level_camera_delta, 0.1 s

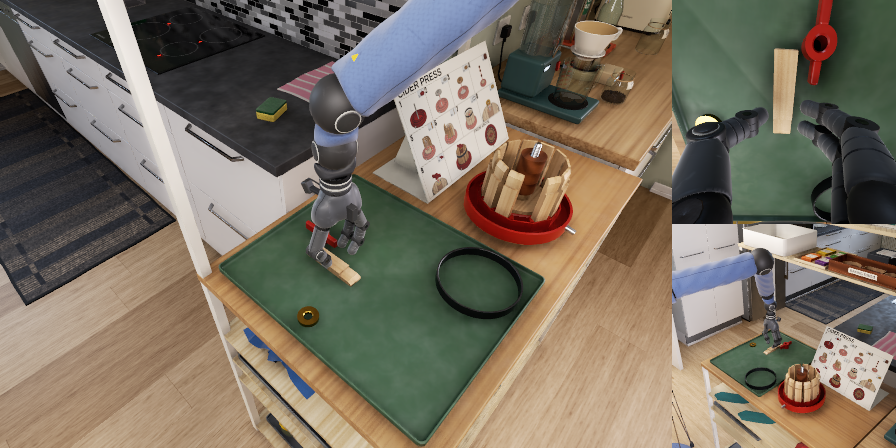R -3 673 615, 1 100 0, 70 -1 72, 40, tips 0 -32 177, 15 30 178, -15 30 178. Base. Camera 736, -1 69 72, 100 1 0

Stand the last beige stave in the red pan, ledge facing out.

R500502498500500500499t500500500i500500500m500500500 B500500500
